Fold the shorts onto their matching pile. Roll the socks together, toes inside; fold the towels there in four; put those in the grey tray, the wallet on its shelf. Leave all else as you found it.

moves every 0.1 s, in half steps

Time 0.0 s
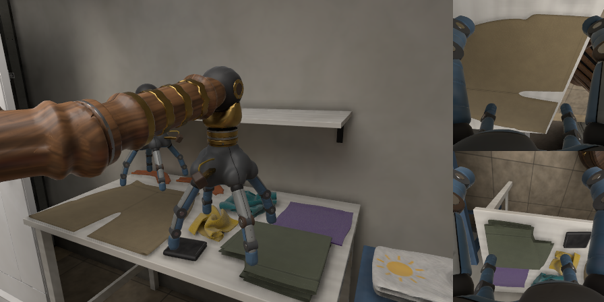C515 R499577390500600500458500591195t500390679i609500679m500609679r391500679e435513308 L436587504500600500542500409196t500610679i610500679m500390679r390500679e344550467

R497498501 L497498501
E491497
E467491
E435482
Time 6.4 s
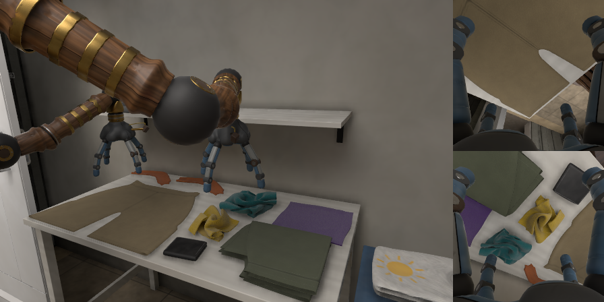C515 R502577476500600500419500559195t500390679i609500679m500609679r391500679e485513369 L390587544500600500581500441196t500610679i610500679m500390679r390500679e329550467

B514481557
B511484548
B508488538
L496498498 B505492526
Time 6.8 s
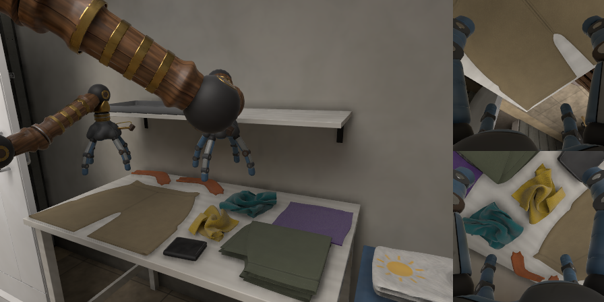C515 R495577498500600500412500547195t500390679i609500679m500609679r391500679e493513392 L375587550500600500588500453196t500610679i610500679m500390679r390500679e325550465

B503495513
hold
hold
hold
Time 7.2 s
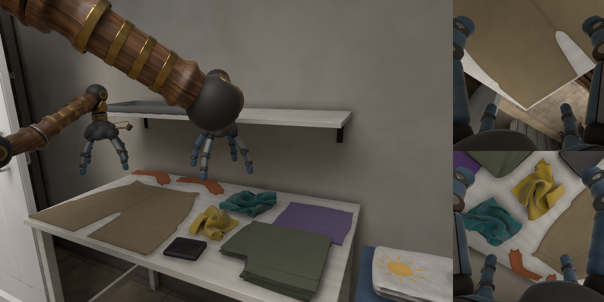C515 R494577499500600500411500546195t500390679i609500679m500609679r391500679e494513395 L374587550500600500589500454196t500610679i610500679m500390679r390500679e324550464

hold
E497500
E478499
E448496
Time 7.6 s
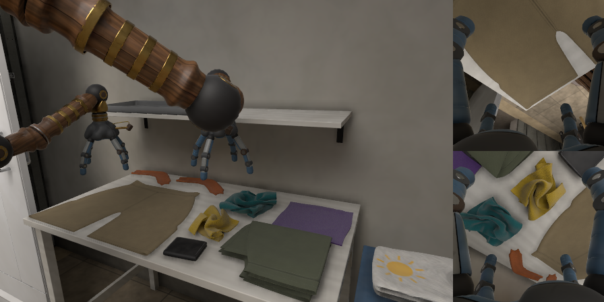C515 R494577500500600500411500546195t500390679i609500679m500609679r391500679e494513395 L374587550500600500589500454196t500610679i610500679m500390679r390500679e325550465

E416493
E394492
E389492
E405493
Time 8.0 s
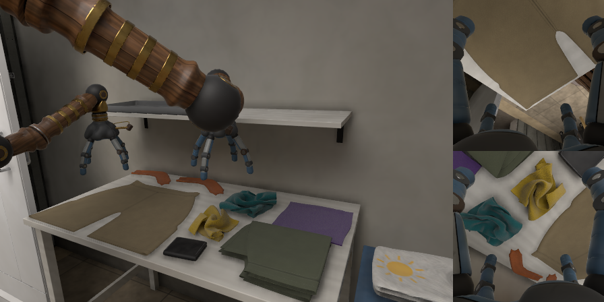C515 R494577499500600500411500546195t500390679i609500679m500609679r391500679e494513395 L374587550500600500589500454196t500610679i610500679m500390679r390500679e325550465

E437495
hold
hold
hold
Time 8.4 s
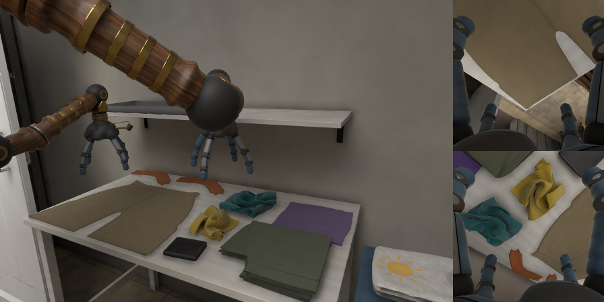C515 R494577499500600500411500546195t500390679i609500679m500609679r391500679e494513395 L374587550500600500589500454196t500610679i610500679m500390679r390500679e325550465

hold
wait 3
R497504499e499504507 L497506499e503504505
R497518499e499518507 L497518499e503518505
R497532499e499534507 L497534499e503532505
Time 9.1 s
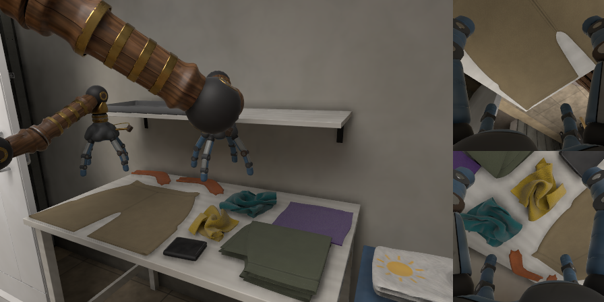C515 R494579499500600500411500546195t500390679i609500679m500609679r391500679e494515395 L374589550500600500589500454196t500610679i610500679m500390679r390500679e325552465

R497544499e497542506 L497546499e502540504
R497550499e497544506 L497550499e501540502
R496546497e497542506 L497546499e501538502
R496538497e499538507 L496540497e502536504
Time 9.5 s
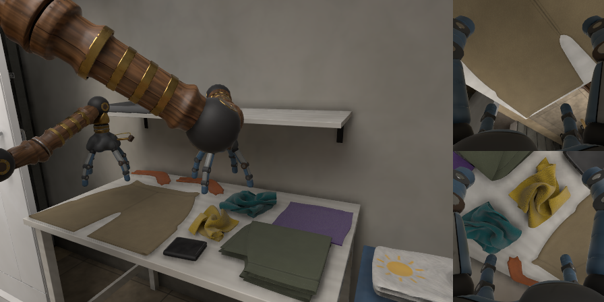C515 R494590500500600500411500546195t500390679i609500679m500609679r391500679e494525395 L374600550500600500589500454196t500610679i610500679m500390679r390500679e324562464

R497532499e501536506 L496534497e505536504
R497534499e499536507 L497536499e505538504
R497536499e499538507 L497538499e503538505
R497534499e501536506 L497536499e504538507
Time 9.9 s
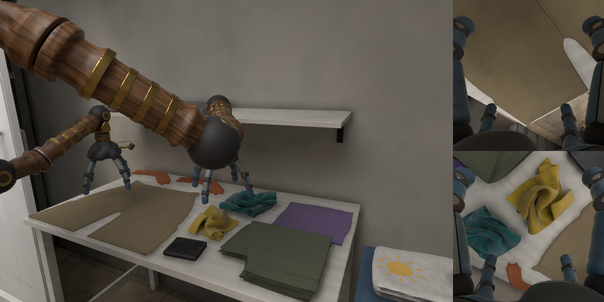C515 R494598499500600500411500546195t500390679i609500679m500609679r391500679e494533395 L374608550500600500589500454196t500610679i610500679m500390679r390500679e324570464

R497526499e504534507 L497524499e505536509
L497510499
hold
hold
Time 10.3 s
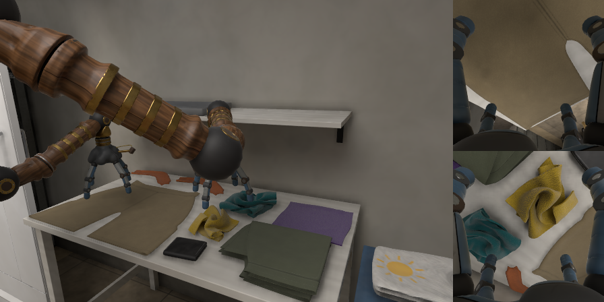C515 R495602500500600500411500546195t500390679i609500679m500609679r391500679e495538395 L374611550500600500589500454196t500610679i610500679m500390679r390500679e325575465

hold
R497500499
Rt500502500i498500500m500498500r502500500 L499500498t500498500i498500500m500502500r502500500
R496500502t500508500i492500500m500492500r508500500 L502500495t500492500i492500500m500508500r508500500
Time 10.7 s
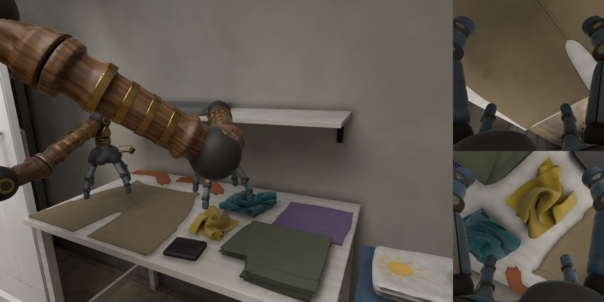C515 R494602499500600500411500546195t500390679i609500679m500609679r391500679e494538395 L374612550500600500589500454196t500610679i610500679m500390679r390500679e325575465

R493500504502502499500t500512500i488500500m500488500r512500500 L505498488500502500500t500488500i488500500m500512500r512500500
R491498505502504499500t500511500i489500500m500489500r511500500 L508498485500504500500t500489500i489500500m500511500r511500500e521500484
R491498505502504499500t500508500i489500500m500489500r511500500 L508500480500504500500t500492500i489500500m500511500r511500500e538500473
R492500506504504500500t500505500i489500500m500489500r511500500 L510500477500504500500t500495500i489500500m500511500r511500500e541500467
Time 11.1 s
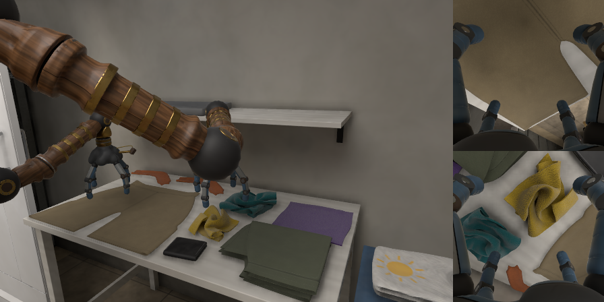C515 R493602501500600501412500548170t500405679i595500679m500595679r405500679e494538396 L376612547500600500588500452171t500595679i595500679m500405679r405500679e328576461

R491502509504504500500t500505500i489500500m500489500r511500500 L511500474500504500500t500495500i489500500m500511500r511500500e538500469
R489502510504506498500t500506500i489500500m500489500r511500500 L511500474500506500500t500494500i489500500m500511500r511500500e533498472
R487500509504506498500t500507500i489500500m500489500r511500500 L511500474500506500500t500493500i489500500m500511500r511500500e527498474
R486500512506506499500t500508500i489500500m500489500r511500500 L515500465500506500500t500492500i489500500m500511500r511500500e527498470
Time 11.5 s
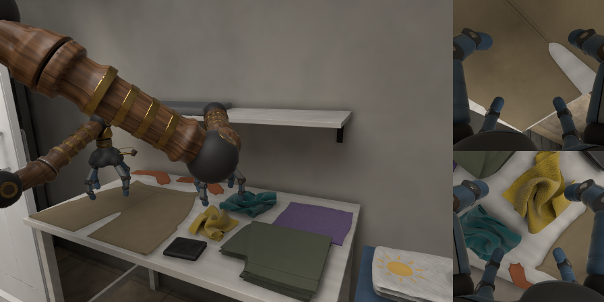C515 R492603503501600503414499551152t500411679i583500679m500583679r417500679e493540396 L378612542500600500586500449153t500589679i583500679m500417679r417500679e335576453

R485502515506508499500t500509500i489500500m500489500r511500500 L520502456501508502500t500491500i489500500m500511500r512500500e528500463
R482504518506510499500t500509500i489500500m500489500r511500500 L526502450501510502500t500491500i488500500m500512500r512500500e526500459
R481506519509510500500t500509500i488500500m500488500r512500500 L529502447498510501500t500491500i488500500m500512500r512500500e525498458
R479504520509510500500t500509500i488500500m500488500r512500500 L529500444498512501500t500491500i488500500m500512500r512500500e523498458
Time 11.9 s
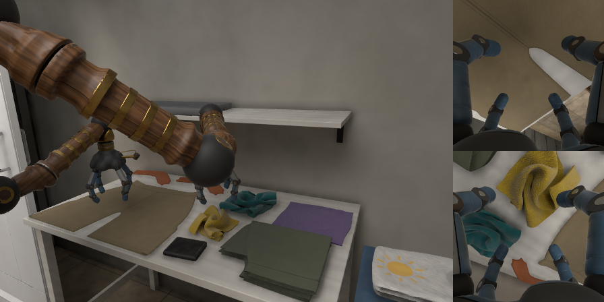C515 R488604507501600509418496557124t500424679i567500679m500567679r433500679e490543397 L385612531500600500582500443124t500577679i567500679m500433679r433500679e339577443

R478504523508512498500t500509500i488500500m500488500r512500500 L528500442500512500500t500491500i488500500m500512500r512500500e519500459
R478504523508512498500t500511500i487500500m500487500r513500500 L528500442500512500500t500489500i488500500m500512500r512500500e515500460
R478504523511510499500t500512500i487500500m500487500r513500500 L528502442498512501500t500488500i487500500m500513500r513500500e513498464
R479504520511510499500t500512500i487500500m500487500r513500500 L528502442498512501500t500488500i487500500m500513500r512500500e511498465
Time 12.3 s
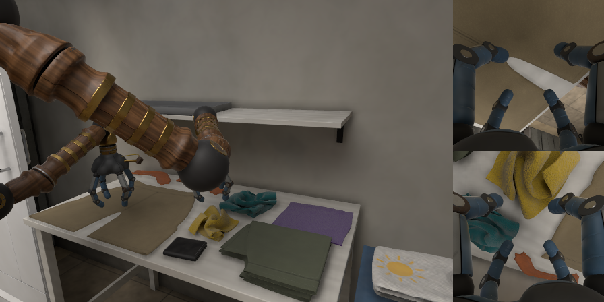C515 R484605513503599515423492564095t500437679i552500679m500552679r448500679e487545398 L392613518500600500576500435096t500563679i553500679m500447679r448500679e341578434

R479506520508512498500t500513500i494500500m500494500r506500500 L528500442498510501500t500487500i494500500m500506500r506500500e509498466
R478506523508512498500t500513499i495500499m500495499r505500499 L528500442500510500500t500487500i495500500m500505500r505500500e507498467
R480504522508510498500t500503499i495500499m500495499r505500499 L529502444500512500500t500495499i498500499m500502499r502500499e505498470
R479504520509510500500t500511496i481500493m500481493r519500493 L528502442498512501500t500493498i486500496m500514496r514500496e504498473
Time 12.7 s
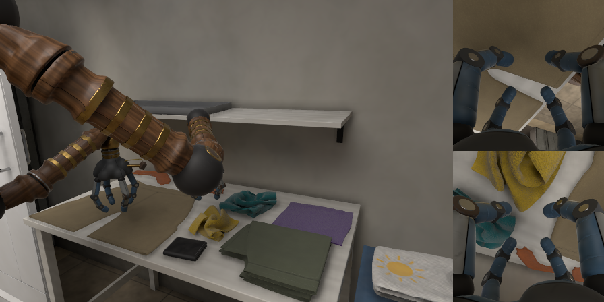C515 R481607517505598520428489569074t500451679i545500679m500545679r455500679e484548400 L398613507500600501571500430075t500549679i545500679m500455679r455500679e340578426

R480504522511512499500t500504500i500500501m500500501r501500500 L528500442498512501500t500498500i499500500m500501500r501500500e505498475
R478506523510512497500t500502501i505500501m500505501r495500501 L530500441500512500500t500496501e503500476
R480504522508512498500i508500503m500508503r492500503 L528502442499512498500t500497500i499500500m500501500r501500500e500500478
R477504521509510500500t500501501i504500501m500504501r496500502 L527502443497512499500t500498500i503500500m500497500r497500500
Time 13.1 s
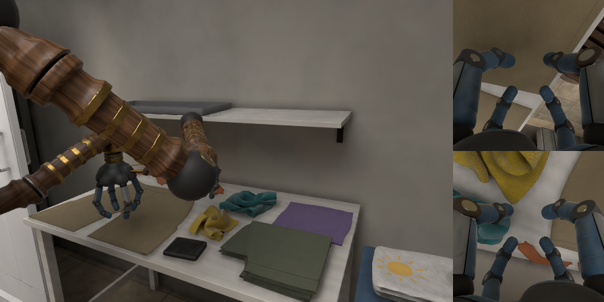C515 R476608523508596526436485575068t500454679i542500678m500542678r458500678e481551401 L406614493500600501563500423067t500544679i542500679m500458678r458500678e339579420

R477504521509510500500 L529500444498510501500i502500500m500498500r498500500
R480504522508512498500r499500500 L531500443500510500500
R480504522510512497500 L528500442499512498500
R477506521510510497500 L528502442499512498500
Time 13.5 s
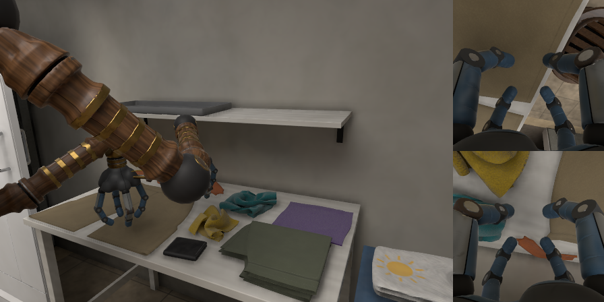C515 R472610529511594532442480579067t500456679i543500679m500543679r457500679e477554403 L413614481500600500556500417068t500544679i543500678m500457678r457500678e337579417

R477506521509510500500 L528500442500512500500
R480504522509512500500 L528500442498512501500
R480504522508512498500 L528500442497512499500
R480504522508512498500 L528500442499512498500e509494479
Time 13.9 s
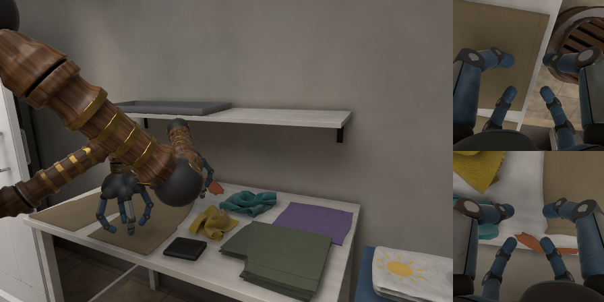C515 R468611534514592536449476583067t500456679i543500679m500543679r456500679e473556406 L420615468500600500548500413068t500544679i543500678m500457678r457500678e337579414

R477504521510510497500 L528500442500512500500
R477504521510510497500 L528500442500510500500
R477504521509512500500 L528502445500510500500
R478506523509512500500 L528502442499512498500
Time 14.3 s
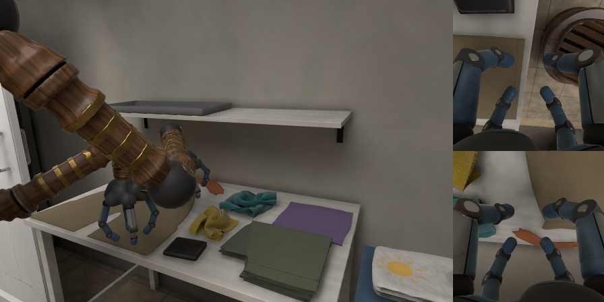C515 R464612539518590541456470585067t500456679i544500679m500543679r456500679e468559408 L427615455499600500541501409068t500544679i543500678m500457678r457500678e339577409

R480506522508510498500 L528500442499512498500e508498498
R479504520508510498500 L528500445500512500500e509496500
R482502518508510498500 L523500454500510500500
R485502515508508498500 L520500460499508498500
